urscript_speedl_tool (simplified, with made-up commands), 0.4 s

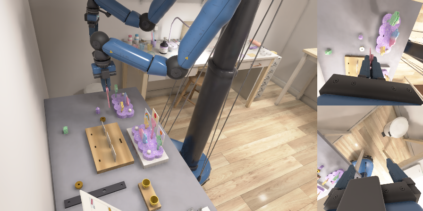R -313 493 1248, 0 100 0, -5 0 100, 94. L -160 565 819, 10 99 3, 92 -11 37, 9. Base. Camera 742, 9 61 79, 99 -14 0

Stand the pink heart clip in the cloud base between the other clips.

right: speedl(in_tool([0.000, 0.000, 0.000, 0.00, 0.00, 0.00]), a=5)
right: rq_move(0)
left: speedl(in_tool([0.130, 0.116, 0.064, -0.06, 0.00, 0.04]), a=5)
left: rq_move(254)
set_base([0.000, 0.000, 0.000])
